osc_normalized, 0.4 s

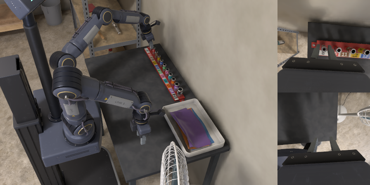R 309 -323 169, 0 0 -100, -1 -100 0, 40. L 657 460 48, 27 0 -96, 0 -100 0, 27. Base. Camera 44 -1061 1225, 23 67 -70, 94 -33 0

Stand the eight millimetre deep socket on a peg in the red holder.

[0.000, 0.000, 0.000, 0.000, 0.000, 0.000, 0.27, -0.005, -0.011, 0.206, -0.003, 0.000, 0.000, 0.51, 0.000, 0.000, 0.000]
